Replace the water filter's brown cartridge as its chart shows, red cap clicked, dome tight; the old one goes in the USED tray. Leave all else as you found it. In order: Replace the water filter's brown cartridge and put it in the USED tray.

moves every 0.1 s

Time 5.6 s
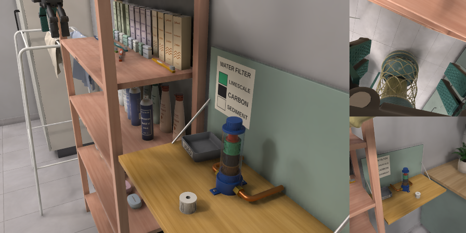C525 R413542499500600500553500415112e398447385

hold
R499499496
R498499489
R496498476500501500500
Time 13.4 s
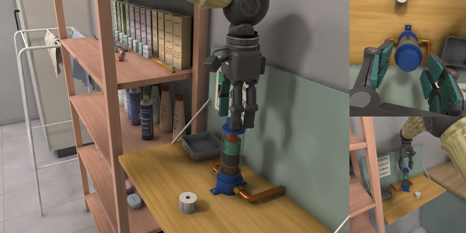C525 R537570408500600500481500598058e422474407

Re500504509
hold
R499500500
hold
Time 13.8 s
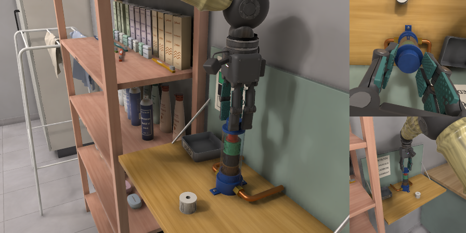C525 R537571408500600500481500598042e422475410

R500499500500500500460
R500499501499500500460
R499500501499500500462
R500500499500500500500
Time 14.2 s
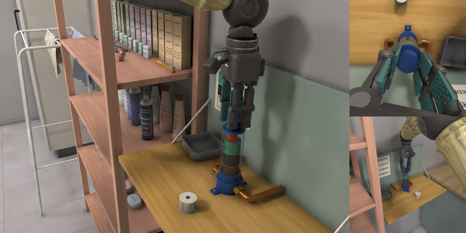C525 R537571409500600500481500598032e422475410

R500500499500492500500
R500500499500477500500
R500500499500462500500
R500499499500451500500
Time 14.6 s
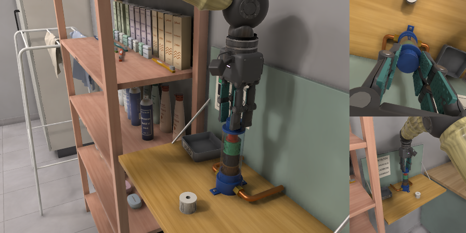C525 R537571409500600500453500588032e423473406

R500499499500445500500
R500499498500444500500
R500499498500444500500e507493464
R500499498501444500500
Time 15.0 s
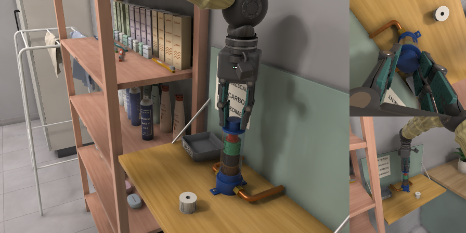C525 R536571409500600499407500536032e425470393

R500499498501443500500
R500499498501443500500
R501498499500444500500
R501498499500444500500
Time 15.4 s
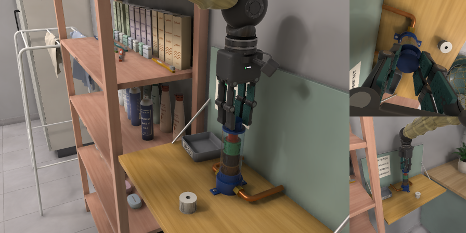C525 R536571409500600500416500446032e428470379

R501498498500444500500e510505464
R501498498500444500500
R501498498501443500500
R501498499501444500500
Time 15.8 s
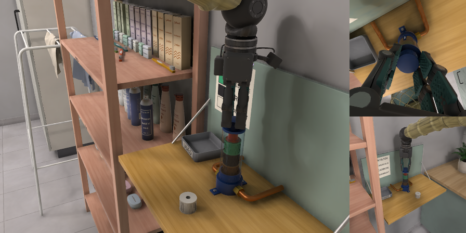C525 R536571408500600500483500401032e431472366

R501498499500444500500
R501498499501444500500e510513470
R501498499501444500500
R501497499501443500500
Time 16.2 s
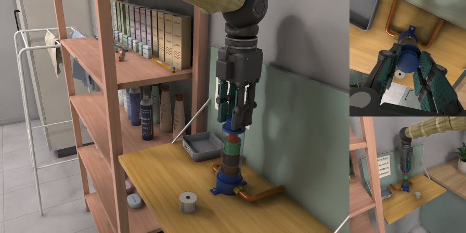C525 R536571408500600499561500421032e435477354

R501497499501443500500e509516473
R501497500501443500500
R501497499501444500500
R501497500501444500500
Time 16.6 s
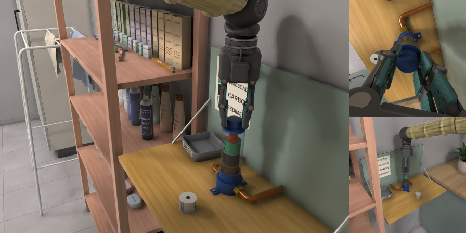C525 R536571408500600499598500481032e438483345

R501497500501444500500e509518480
R500497499501443500500
R500497499500443500500
R500497500500443500500
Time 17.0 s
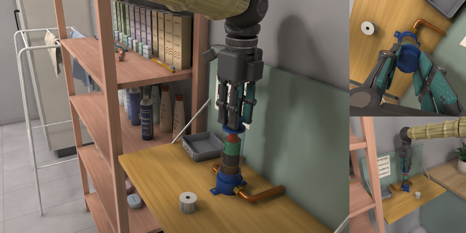C525 R536571408500600500573500568032e441489338

R500497500500445500500e507517488
R500497499500446500500
R500497499500449500500
R500497499500455500500
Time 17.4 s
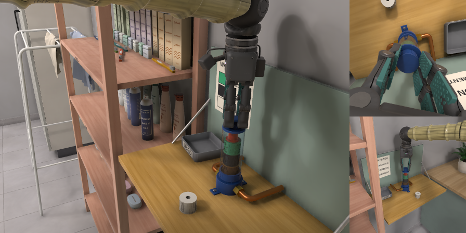C525 R536571408500600500503500600032e444495334

R500497499500468500500
R500497499500484500500
hold
hold
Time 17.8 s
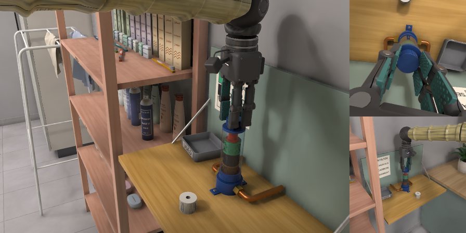C525 R536571408500600500473500596032e444497333

R500498499500500500513
R500499499
hold
R499501500500503500500
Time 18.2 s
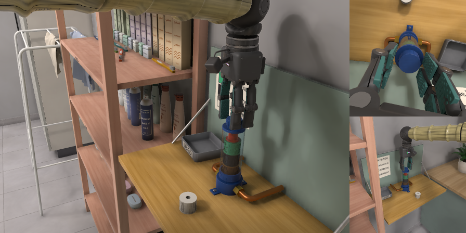C525 R537571408500600500473500596045e444497332

R499500501500516500500e500499501
R499499501500530500500
R499499501500542500500
R499499501500550500500e496488509
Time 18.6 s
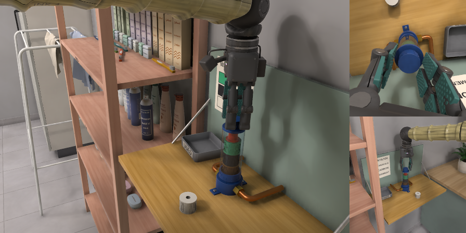C525 R537572408500600500504500600045e444495334

R499499500500554500500
R500499500500555500500
R500499501500555500500e495487512
R499498501500556500500
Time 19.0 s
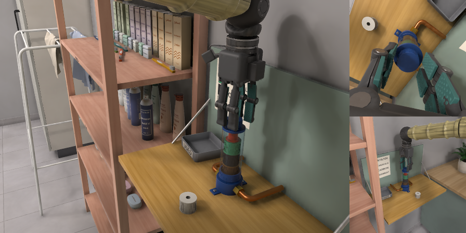C525 R537571408500600500574500567045e441489339

R499499500500556500500
R499499500500556500500
R499499501500556500500e493486517
R499499501500555500500
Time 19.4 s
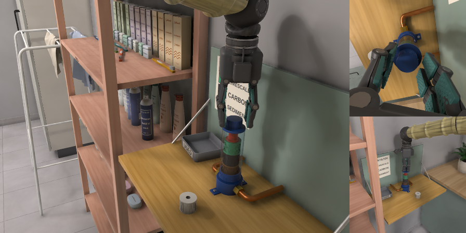C525 R537571408500600500598500480045e438482345

R500500500500556500500
R499499500500556500500
R499499501500556500500e492487522
R499499501500555500500
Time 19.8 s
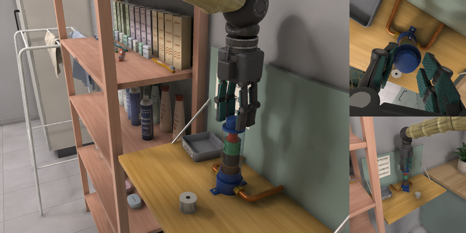C525 R536571408500600500551500414045e435476355

R500500500500555500500
R500500500500555500500
R499499501500556500500e492491527
R499498501500556500500
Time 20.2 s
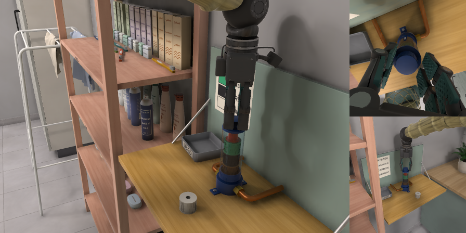C525 R537571408500600500482500402045e431472366

R499499500500556500500
R500500501500556500500
R499500501500555500500
R499500500500555500500e493499530
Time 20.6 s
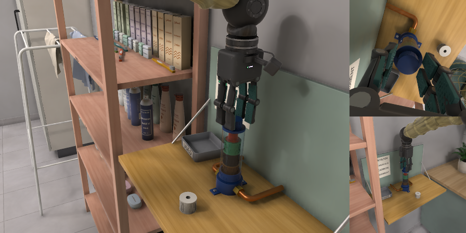C525 R537571408500600500410500457045e427469380

R499500500500556501500
R500500500500555501500
R500499501500555500500
R499499501499556500500
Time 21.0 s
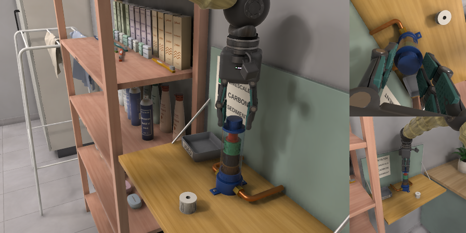C525 R537571408500600500407500537045e425470394

R499499500499555500500e494506530
R500500500500555500500
R500501499500549500500
R500500500500540500500
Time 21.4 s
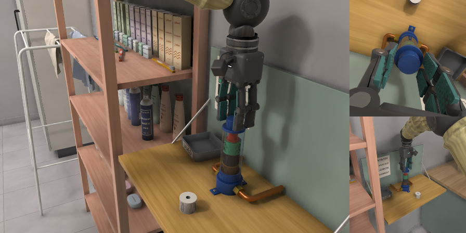C525 R537571408500600500461500592045e422473406

R499499501499523500500e497508519
R499499500499508500500
R500500500500501500500
R500500500
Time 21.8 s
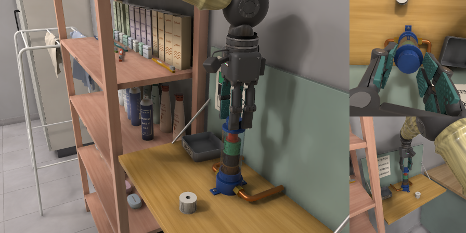C525 R537571408500600500481500598045e422475411

R499500500500500500460
R499499501500500500460
R499499500500500500460
R500499499500500500490
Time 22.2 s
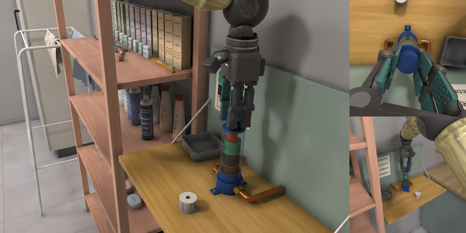C525 R536571408500600500481500598032e422475411

R500499499500493500490
R500499499500478500490
R500499499500464500500
R500498499500452499500
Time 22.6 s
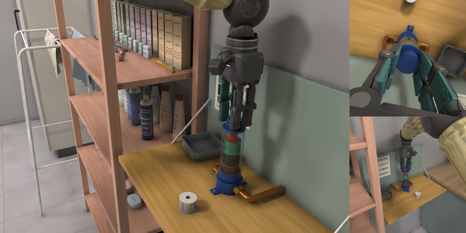C525 R536571408499600500454500589032e422474407

R500498499500446499500
R500498499500444499500
R500498499500444500500
R500498499500443500500
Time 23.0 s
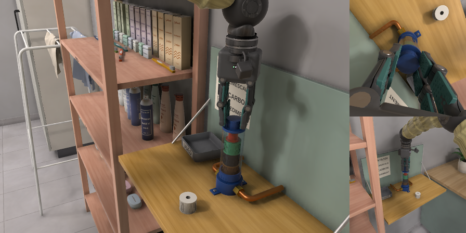C525 R536571409500600499404500528032e424471395

R500497499501444500500
R500497499501443500500e508497462
R500497499501443500500
R500497499501444500500
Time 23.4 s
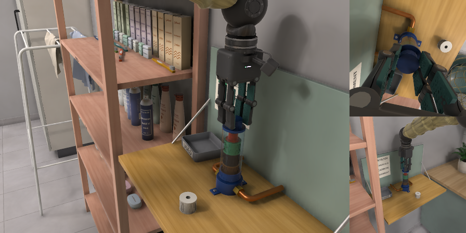C525 R536571409500600499415500448032e427469381

R500497499500444500500
R500496500500443500500
R500496500501444500500e510507465
R500496500501444500500e510509465
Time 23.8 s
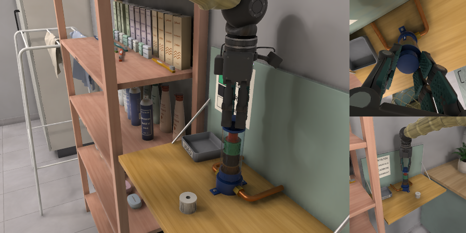C525 R536571408500600499471499404032e431471368

R500496500501443500500e510511467
R500496500501443500500e510512469
R500495500501444500500e509512471
R500495500501444500500e509513473
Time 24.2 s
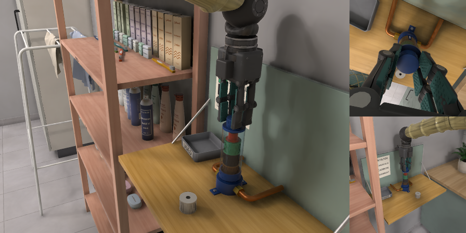C525 R536571408500600499560499420032e434476356

R500495500501444500500e509515474
R500495501501444500500e509515476
R500495501501444500500e509515478
R500495501501444500500e508516479
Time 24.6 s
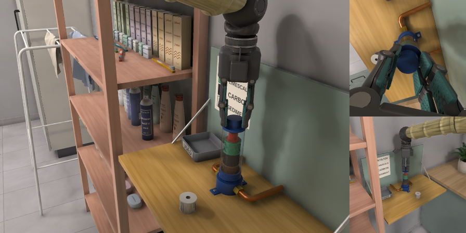C525 R536571408500600499598500479032e438482346

R500494501501443500500e508516480
R500494501501444501500e508516483
R500494501501444501500e507516485
R500494501501444501500e507516487
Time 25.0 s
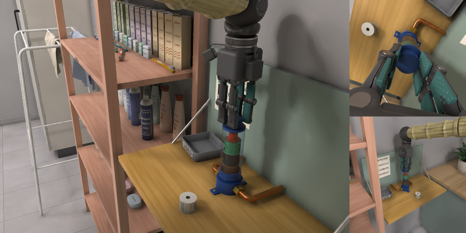C525 R536571408500600500575500566032e441489339

R499494501500444500500e506514488
R499494501500445500500e506513489
R499494501500448500500e505512491
R499494501500456500500e504510493
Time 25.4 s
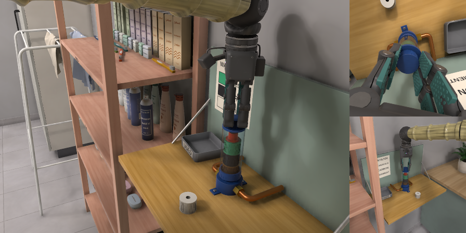C525 R536571408500600500513500599032e444495334

R499494501500466500500
R499494501500482500500
hold
hold
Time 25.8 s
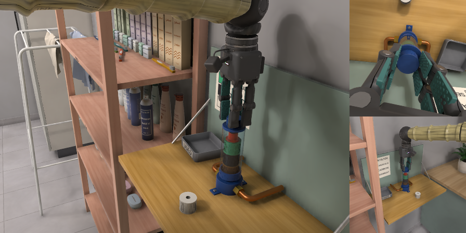C525 R536571408500600500473500596032e444497333

R499497501500501500513
R499499501
hold
R499501500500503500500
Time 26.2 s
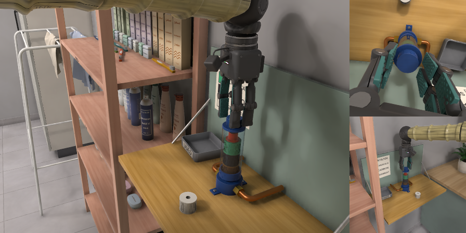C525 R536571409500600500474500596045e444497333

R500502500500515500500
R500500500500530500500
R499499501500542500500
R498498501500550500500e495489507
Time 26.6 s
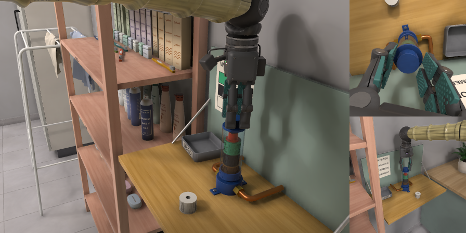C525 R537571408500600500513500599045e443494335

R499499500500554500500
R500499500500555500500
R500499501500555500500
R499498501500556500500e493486513
